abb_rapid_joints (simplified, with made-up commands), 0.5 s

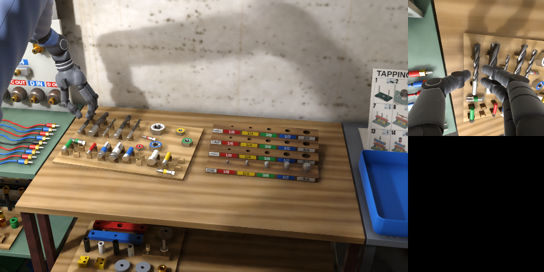R joints -45 137 -7 81 -48 36 -106, 660 -838 73, -20 -15 -97, -77 -58 25, 21, tips 0 -22 177, 15 21 178, -15 21 178. Torso joints 662. Base. Camera -827 -118 967, 64 -56 -53, -66 -76 1
MoveAbsJ [-45.3,136.8,-6.8,80.8,-48.4,35.8,-106.3], v10, fine, tool0;
g_MoveTo 21.2;
Set_thumb [0.0,-22.5,176.7];
Set_index [15.2,21.2,177.8];
Set_middle [-15.2,21.2,177.8];
Set_torso [662.1];
Set_base [0.0,0.0,0.0];

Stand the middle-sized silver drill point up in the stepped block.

MoveAbsJ [-46.8,135.5,-6.5,81.2,-46.8,33.5,-105.4], v60, fine, tool0;
g_MoveTo 21.4;
Set_thumb [0.0,-22.4,176.7];
Set_index [15.2,21.6,177.9];
Set_middle [-15.2,21.6,177.9];
Set_base [0.0,-0.1,0.0];
